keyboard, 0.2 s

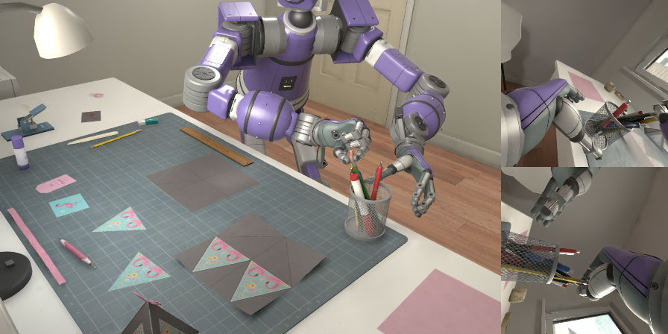R 205 395 769, -20 0 -98, 87 -46 -18, 0, tips 15 36 124, 16 54 125, 7 44 65, -10 42 58. L 311 493 800, -74 34 -58, -62 -1 79, 96, tips 15 12 123, 21 -102 125, 4 -106 126, -13 -107 121. Camera 559, 1 48 88, 100 -1 0

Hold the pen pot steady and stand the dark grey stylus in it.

R> a4 r10 w1
